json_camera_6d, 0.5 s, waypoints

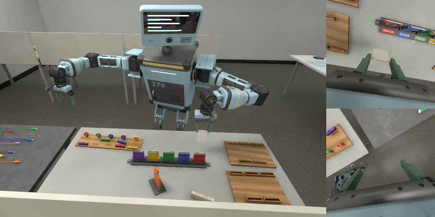R -654 -48 1187, -1 84 55, -95 -19 27, 110. L 226 122 990, 0 85 53, -100 -4 6, 53. Base. Camera 816, 1 -83 -55
{"right": {"position": [-0.654, -0.048, 1.187], "rotation": [-0.326, 0.516, -0.792, -0.945, -0.188, 0.266], "gripper": 0.110}, "left": {"position": [0.226, 0.122, 0.990], "rotation": [-0.068, 0.524, -0.849, -0.998, -0.039, 0.056], "gripper": 0.053}, "base": [0.000, 0.000, 0.000]}

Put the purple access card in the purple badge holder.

{"right": {"position": [-0.654, -0.048, 1.187], "rotation": [-0.326, 0.515, -0.793, -0.945, -0.187, 0.267], "gripper": 0.110}, "left": {"position": [0.030, 0.133, 0.939], "rotation": [-0.056, 0.538, -0.841, -0.998, -0.034, 0.045], "gripper": 0.050}, "base": [0.000, 0.000, 0.000]}
